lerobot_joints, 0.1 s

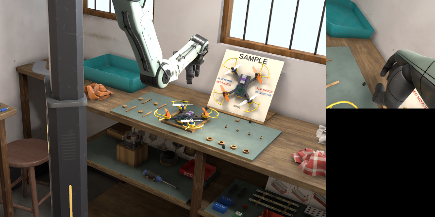R joints -42 24 82 20 -72 -31, 498 486 129, 0 3 -100, 30 95 2, 10, tips 22 35 129, 24 77 130, 8 52 89, -14 49 80. Torso joints 766. Base. Camera -202 -1378 838, 27 88 -40, 96 -27 6
{"j1.pos": -41.7, "j2.pos": 23.6, "j3.pos": 81.6, "j4.pos": 20.0, "j5.pos": -72.2, "j6.pos": -31.4, "grip.pos": 9, "thumb_x.pos": 22.2, "thumb_y.pos": 35.3, "thumb_z.pos": 129.1, "index_x.pos": 23.9, "index_y.pos": 77.2, "index_z.pos": 130.5, "middle_x.pos": 7.9, "middle_y.pos": 52.4, "middle_z.pos": 89.3, "ring_x.pos": -13.5, "ring_y.pos": 48.6, "ring_z.pos": 79.7, "t1.pos": 765.8, "forward.pos": 0.0, "left.pos": 0.0, "turn_left.pos": 0.0}

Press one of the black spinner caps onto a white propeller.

{"j1.pos": -43.6, "j2.pos": 25.6, "j3.pos": 78.3, "j4.pos": 17.6, "j5.pos": -68.7, "j6.pos": -28.0, "grip.pos": 9, "thumb_x.pos": 22.2, "thumb_y.pos": 35.4, "thumb_z.pos": 129.1, "index_x.pos": 23.9, "index_y.pos": 77.1, "index_z.pos": 130.4, "middle_x.pos": 7.9, "middle_y.pos": 52.2, "middle_z.pos": 88.8, "ring_x.pos": -13.5, "ring_y.pos": 48.6, "ring_z.pos": 79.8, "t1.pos": 765.7, "forward.pos": 0.0, "left.pos": 0.0, "turn_left.pos": 0.0}
